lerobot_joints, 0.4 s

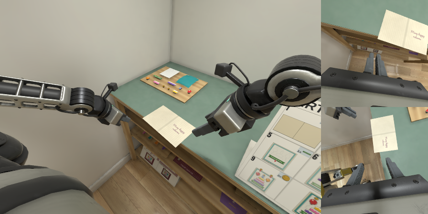R joints 125 16 -123 112 -63 30 1, 383 60 1041, 10 49 -87, 98 -21 0, 62. L joints 40 98 -71 129 -132 33 43, 373 362 911, 56 -11 -82, -20 -98 0, 7. Torso joints 446. Base. Head 30 42. Camera 112 42 1326, 64 37 -67, 50 -86 0
{"right_j1.pos": 125.1, "right_j2.pos": 15.7, "right_j3.pos": -123.3, "right_j4.pos": 111.9, "right_j5.pos": -63.1, "right_j6.pos": 29.8, "right_j7.pos": 0.7, "right_grip.pos": 56, "left_j1.pos": 40.0, "left_j2.pos": 97.6, "left_j3.pos": -71.1, "left_j4.pos": 129.0, "left_j5.pos": -131.8, "left_j6.pos": 33.1, "left_j7.pos": 43.1, "left_grip.pos": 6, "t1.pos": 446.4, "forward.pos": 0.0, "left.pos": 0.0, "turn_left.pos": 0.0, "pan.pos": 30.2, "tilt.pos": 42.1}

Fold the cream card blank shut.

{"right_j1.pos": 113.2, "right_j2.pos": 6.4, "right_j3.pos": -127.2, "right_j4.pos": 97.1, "right_j5.pos": -66.8, "right_j6.pos": 25.7, "right_j7.pos": 0.2, "right_grip.pos": 56, "left_j1.pos": 39.2, "left_j2.pos": 86.2, "left_j3.pos": -72.0, "left_j4.pos": 127.9, "left_j5.pos": -143.6, "left_j6.pos": 40.9, "left_j7.pos": 53.0, "left_grip.pos": 8, "t1.pos": 446.4, "forward.pos": 0.1, "left.pos": 0.0, "turn_left.pos": 0.0, "pan.pos": 30.1, "tilt.pos": 42.1}
